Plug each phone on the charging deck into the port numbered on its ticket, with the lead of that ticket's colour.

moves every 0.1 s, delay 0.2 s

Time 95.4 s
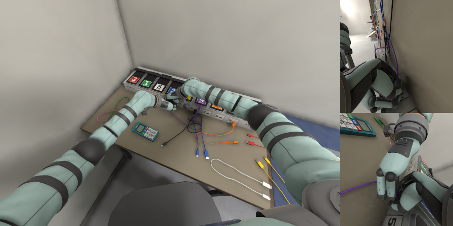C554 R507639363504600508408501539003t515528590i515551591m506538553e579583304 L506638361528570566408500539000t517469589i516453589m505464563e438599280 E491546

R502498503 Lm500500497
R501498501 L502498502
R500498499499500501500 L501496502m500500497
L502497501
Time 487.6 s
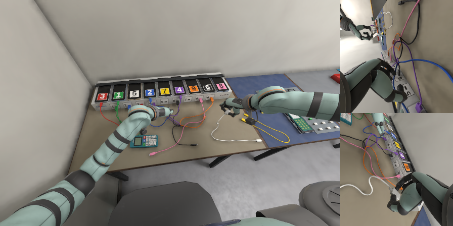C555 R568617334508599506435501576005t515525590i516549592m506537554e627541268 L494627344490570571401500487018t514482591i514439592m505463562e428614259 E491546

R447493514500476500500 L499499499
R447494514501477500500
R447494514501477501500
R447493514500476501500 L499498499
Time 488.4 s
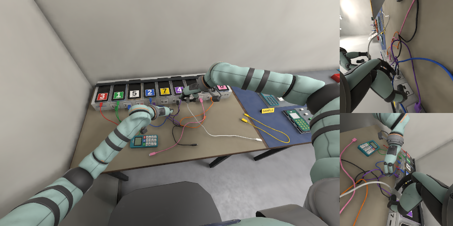C555 R521612348502600510401501513005t515525590i516549592m506537554e601557300 L494628345490570571401500487018t514482591i514439592m505463562e428613260 E491546

R472511506501490500500
R480516503501494501500
R486521501
R490524500
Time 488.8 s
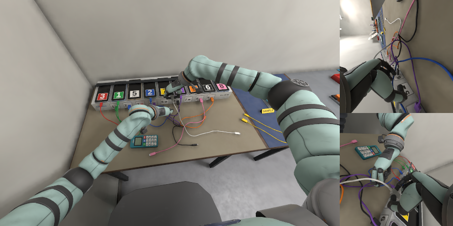C555 R505615353500599510401501489005t515525590i516549592m506537554e584563308 L495628345490570571401500487018t514482591i514439592m505463562e428613260 E491546

R491525500e486513500
R491524500
R491521499
R493518499
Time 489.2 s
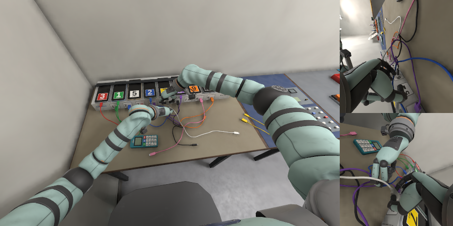C555 R499626354498599510401500486005t515525590i516549592m506537554e577569309 L494628345490570571401500487018t514482591i514439592m505463562e428613260 E491546

R495512499
R497507499 Li499500500
hold
R499500499
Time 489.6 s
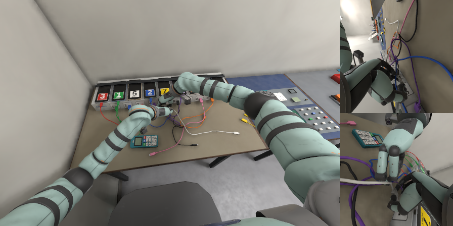C555 R496634354498599511401500487005t514525590i516549592m506537554e573574308 L494628345490570571401500487018t514482591i514439592m505463562e428613260 E491546

hold
hold
L500496495
L499493490
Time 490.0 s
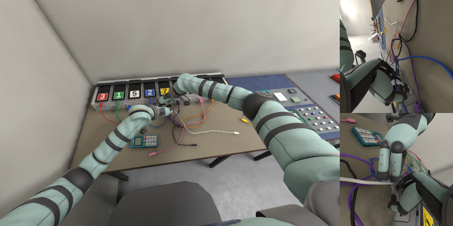C555 R496635354498599511401500487005t514525590i516549592m506537554e572575308 L494628345490570571401500487018t514482591i514439591m505463562e428613260 E491546

L499488486
R501498499 L499484484
R504500499 L499481488
R508502498 L499479494
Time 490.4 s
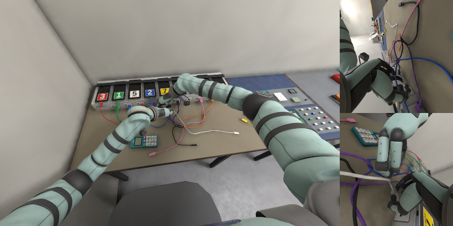C555 R496635354498599511401500487005t514525590i516549592m506537554e572575308 L494626341490570571401500487018t514482591i514439592m505463562e427614258 E491546

R512505498 L499482498
R515507498 L500488499
R511509498 L500493499
R505510498
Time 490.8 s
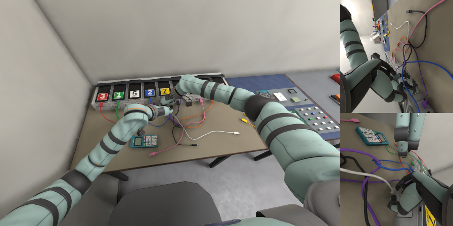C555 R499637354498599511401500487005t514525590i516549592m506537554e575576307 L494618338490570571401500487018t514482591i514439592m505463562e427614259 E491546

R502510498
R500508499
R499504499
R500502499
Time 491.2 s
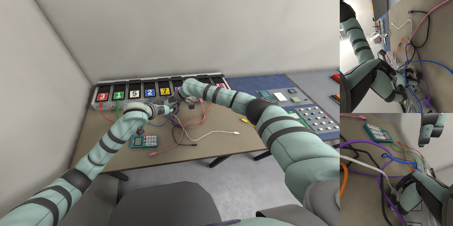C555 R502642353498599511401500487005t514525590i516549592m506537554e576579306 L494617338490570571401500487018t514482591i514439592m505463562e427613260 E491546

R500498499 L500499501
R499493499 L500500504
R497489499 L501500508
R494486499 L501500511
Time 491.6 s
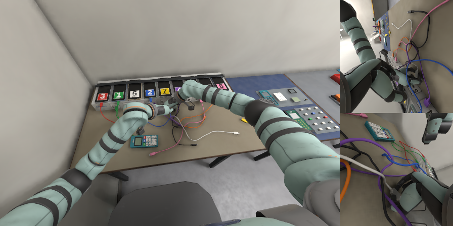C555 R502643354498599511401500487005t515525590i516549592m506537554e576579306 L494617339490570571401500487018t514482591i514439592m505463562e427613260 E491546

R489485499 L501500510
R486486498 L501499507
R488489498 L500499503
R492492499
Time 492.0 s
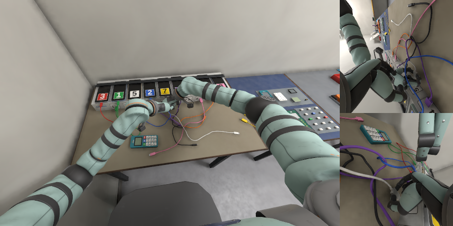C555 R500638353498599511401500487005t515525590i516549592m506537554e575577307 L494618343490570571401500487018t514482591i514439592m505463562e427612263 E491546

hold
R499497499
hold
hold
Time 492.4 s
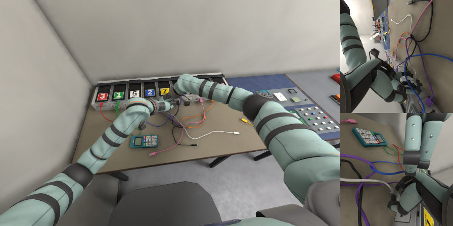C555 R496635353499599511401500487005t515525590i516549592m506537554e573575308 L495618344490570571401500487018t514482591i514439592m505463562e428611264 E491546

Rt502507497m500501499
hold
R501499499
R503500504503501502500
R505502509506502505500
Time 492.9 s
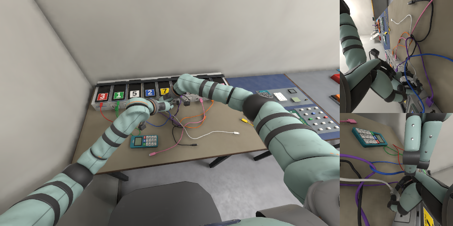C555 R496635353498599511401500487006t515525590i516549592m506538553e573575308 L495618344490570571401500487018t514482591i514439592m505463562e428611263 E491546

R506503512507502506500
R505503512507502505500e503506497
R503503508
R500502505
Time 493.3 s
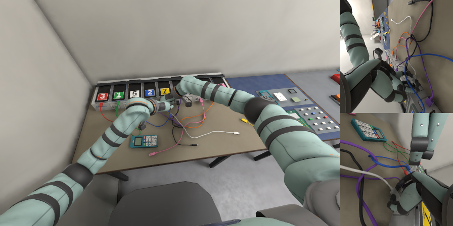C555 R498637357493598518401495488006t516525591i516549592m506538553e575578306 L495618344490570571401500487018t514482591i514439592m505463562e428611264 E491546

R498501503500500501500 L501499501
R499500501501499501500 L502500502501500500500
R500499500501492500500 L504500504
R500499500500489499500 L506501506502500500500e502495507
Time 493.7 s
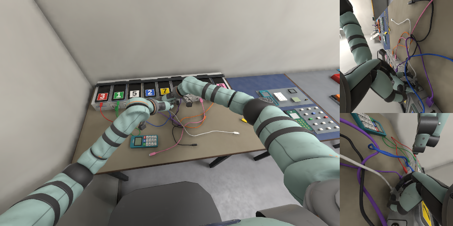C555 R498638361491597521401493489006t516525591i516549592m506538553e574579306 L495618344490570571401500487018t514482591i514439592m505463562e428611264 E491546

R500499500500506499500 L507502508e500493510
R500498500500522500500 L506502509502500500500e500492510
R500498500500507501500 L507502508502500500500
R500498500500486501500 L506503507502500500500
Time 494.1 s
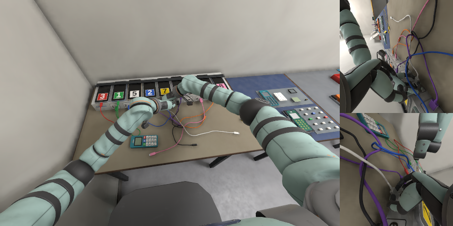C555 R498639361491597521401494486006t516525591i516549592m506538553e573579306 L497619347490568573401500487018t514482591i514439592m505463562e429610266 E491546

R500499500500489500500 L504505506
R499498501500502500500 L502507504501500500500e498496505
R499498501501505500500 L500509501
Rt498507497 L498510500
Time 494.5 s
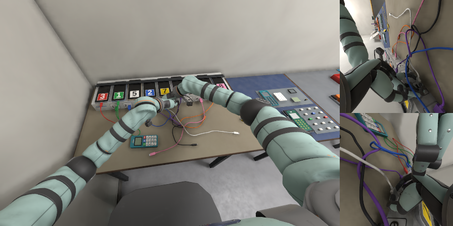C555 R498639362490597521401493485006t517525591i516549592m506538553e572580306 L500621351490566574401500487018t514482591i514439592m505463562e430608268 E491546

L498510499
L498510499
L497509499
L496507499
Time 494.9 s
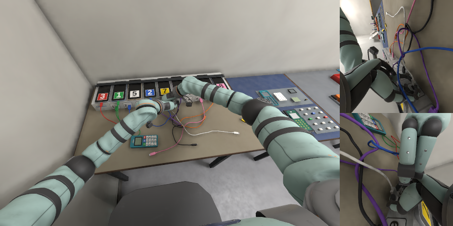C555 R498638362490597522401493489006t517525591i516549592m506538553e573579306 L500626352490566575401500487018t514482591i514439592m505463562e429608268 E491546

L495506498
L495506498
L497504499
L498502499
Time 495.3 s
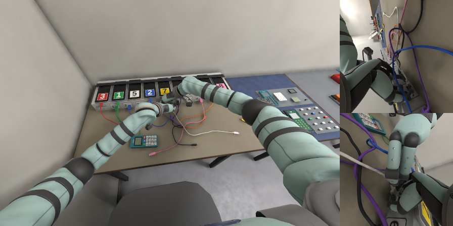C555 R498638362490597522401493489006t516525591i516549592m506538553e573579306 L498630352490566575401500487018t514482591i514439592m505463562e428609267 E491546

hold
hold
hold
R500498498
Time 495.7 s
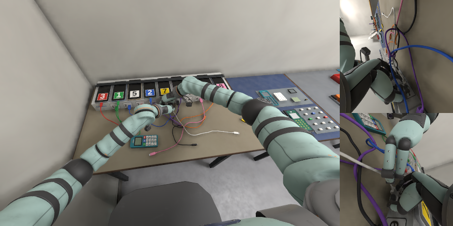C555 R498638362490597522401493489006t516525591i516549592m506538553e573579306 L497631351490566575401500487018t514482591i514439592m505463562e427609266 E491546

R500497496
R500495495
R500493495
R500492496
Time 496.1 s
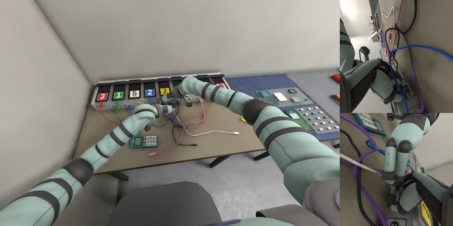C555 R498638361491597522401493489006t515525591i516549592m506538553e574579306 L497631351490566574401500487018t514482591i514439592m505463562e427609266 E491546

R500493498499500500500
hold
hold
hold
